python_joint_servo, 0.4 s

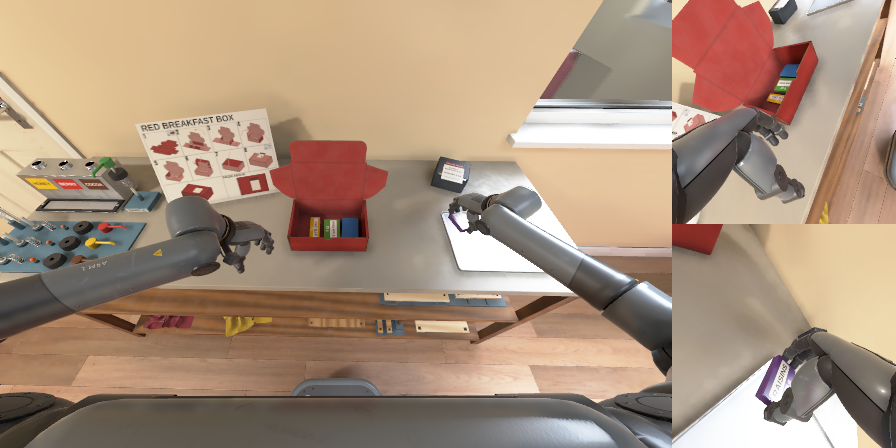R joints 16 64 -34 94 44 -40 13, 607 -413 72, 7 -19 -98, 96 29 1, 66, tips 17 6 124, 27 88 125, 6 89 125, -16 84 121. L joints 18 80 -44 137 49 -58 31, 434 211 134, -15 15 -98, -82 54 21, 68, tips 17 -5 124, 27 -89 125, 6 -90 125, -16 -89 121. Torso joints 722. Base. Head 0 52. Camera 125 -1 669, 62 0 -79, 0 -100 0
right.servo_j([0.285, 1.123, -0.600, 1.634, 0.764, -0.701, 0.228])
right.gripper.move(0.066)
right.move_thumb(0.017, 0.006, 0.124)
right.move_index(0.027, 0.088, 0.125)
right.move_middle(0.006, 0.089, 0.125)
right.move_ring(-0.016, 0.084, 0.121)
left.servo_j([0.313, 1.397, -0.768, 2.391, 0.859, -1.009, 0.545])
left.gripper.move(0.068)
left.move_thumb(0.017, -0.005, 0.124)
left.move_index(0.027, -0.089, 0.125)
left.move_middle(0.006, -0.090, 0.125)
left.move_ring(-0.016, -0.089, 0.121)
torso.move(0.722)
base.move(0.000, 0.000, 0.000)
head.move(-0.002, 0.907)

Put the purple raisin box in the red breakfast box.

right.servo_j([0.326, 0.986, -0.625, 1.804, 0.485, -0.963, 0.518])
right.gripper.move(0.052)
right.move_thumb(0.018, 0.014, 0.125)
right.move_index(0.027, 0.083, 0.125)
right.move_middle(0.006, 0.088, 0.124)
right.move_ring(-0.016, 0.085, 0.121)
left.servo_j([0.220, 1.426, -0.735, 2.366, 0.695, -0.722, 0.416])
left.gripper.move(0.065)
left.move_thumb(0.017, -0.007, 0.124)
left.move_index(0.027, -0.086, 0.125)
left.move_middle(0.006, -0.088, 0.125)
left.move_ring(-0.016, -0.088, 0.121)
